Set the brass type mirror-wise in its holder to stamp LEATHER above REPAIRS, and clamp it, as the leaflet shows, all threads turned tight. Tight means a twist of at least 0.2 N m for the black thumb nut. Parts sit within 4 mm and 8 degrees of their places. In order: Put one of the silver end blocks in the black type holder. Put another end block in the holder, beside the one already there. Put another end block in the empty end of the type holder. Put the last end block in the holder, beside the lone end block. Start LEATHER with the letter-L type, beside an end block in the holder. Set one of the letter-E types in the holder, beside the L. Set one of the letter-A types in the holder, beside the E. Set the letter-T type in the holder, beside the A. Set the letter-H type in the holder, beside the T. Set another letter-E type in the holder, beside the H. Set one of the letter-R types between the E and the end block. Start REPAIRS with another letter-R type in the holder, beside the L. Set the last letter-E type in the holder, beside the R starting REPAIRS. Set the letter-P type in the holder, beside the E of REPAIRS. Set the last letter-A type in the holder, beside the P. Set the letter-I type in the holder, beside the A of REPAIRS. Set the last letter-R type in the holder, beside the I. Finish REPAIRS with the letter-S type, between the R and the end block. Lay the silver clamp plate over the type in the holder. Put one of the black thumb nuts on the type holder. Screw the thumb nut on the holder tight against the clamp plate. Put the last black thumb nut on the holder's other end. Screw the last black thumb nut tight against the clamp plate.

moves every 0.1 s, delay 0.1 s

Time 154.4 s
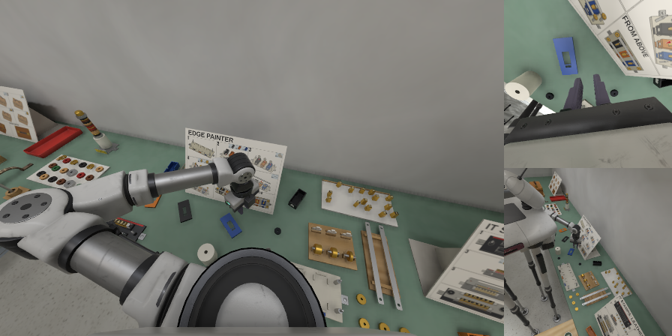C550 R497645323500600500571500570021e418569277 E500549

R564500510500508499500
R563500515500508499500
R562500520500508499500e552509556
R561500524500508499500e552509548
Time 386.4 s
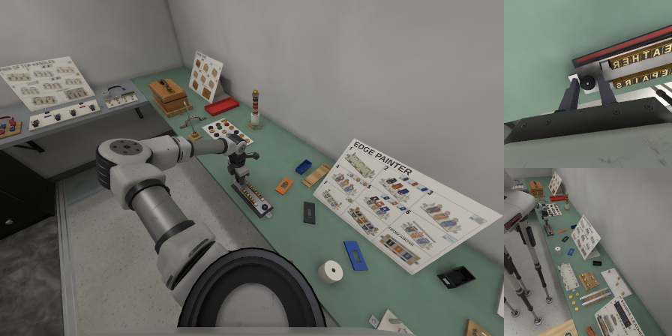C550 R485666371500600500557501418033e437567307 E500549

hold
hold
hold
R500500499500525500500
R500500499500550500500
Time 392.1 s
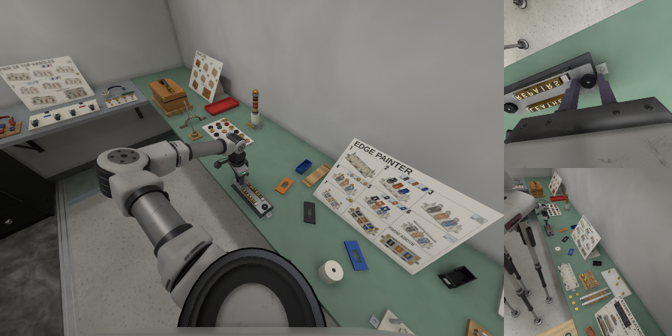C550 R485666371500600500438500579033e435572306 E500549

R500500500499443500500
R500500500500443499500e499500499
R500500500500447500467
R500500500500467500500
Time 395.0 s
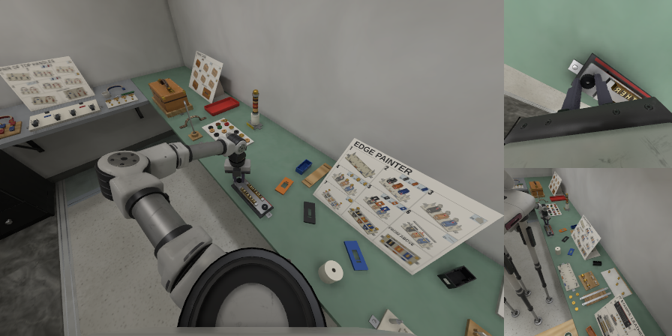C550 R485666371500600500600500496026e434574305 E500549

R501500500500501500510
R501500500500501500508
hold
hold
R500500500
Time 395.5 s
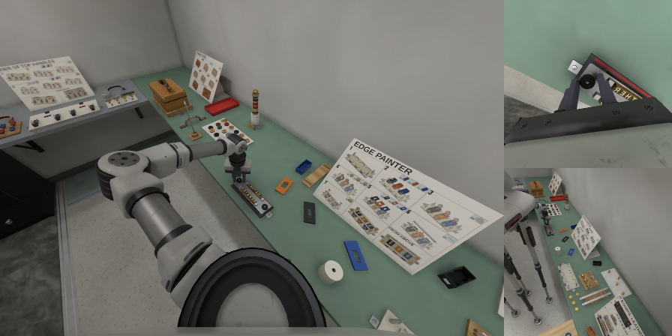C550 R485666371500600500600500495036e434574306 E500549

hold
hold
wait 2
R502484496500500500536
R505469488
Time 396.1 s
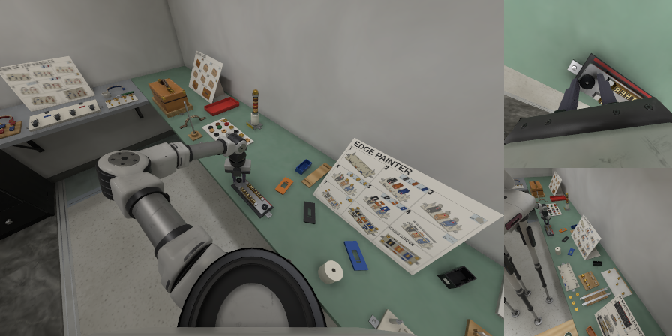C550 R485666371500600500600500495034e434574305 E500549

R513466472
R521470458
R523473452
R522475454
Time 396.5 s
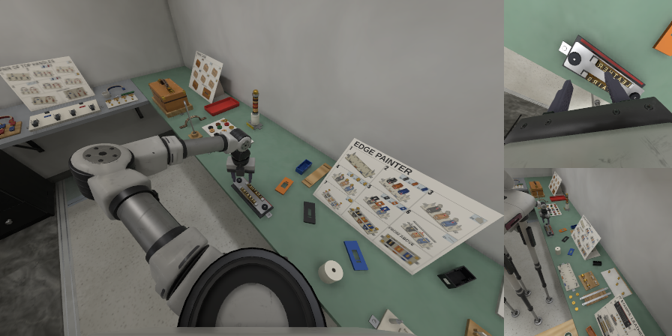C550 R491653360499600500600501495066e431564300 E500549

R518480462e495487488
R513486472
R507493485
hold
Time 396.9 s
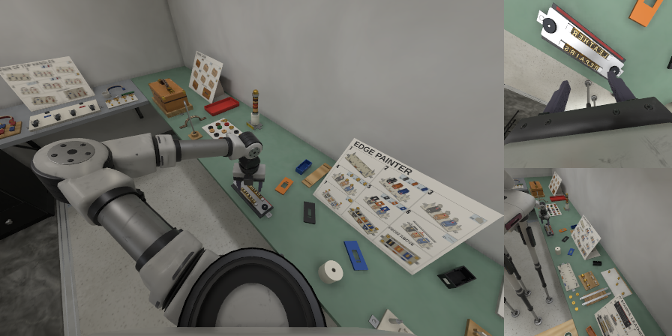C550 R499644344499600500600501495070e429557295 E500549

hold
hold
hold
hold
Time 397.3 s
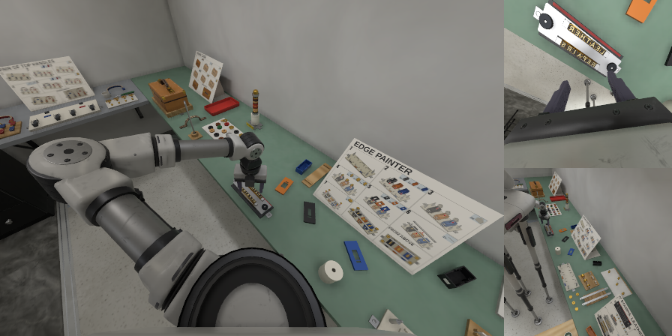C550 R500643342499600500600501495070e429556294 E500549

hold
hold
hold
hold
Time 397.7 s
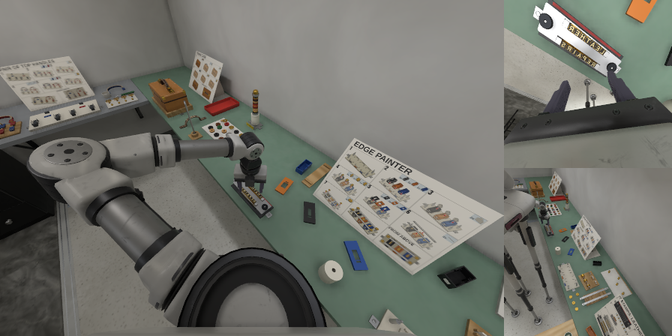C550 R500643342500600500600500495070e429556294 E500549

hold
hold
hold
hold
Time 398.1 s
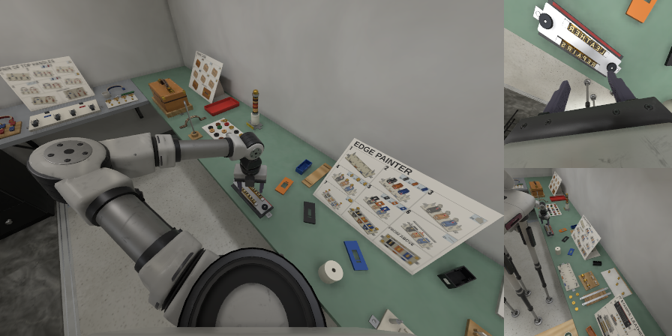C550 R500643342500600500600500495070e429556294 E500549

done
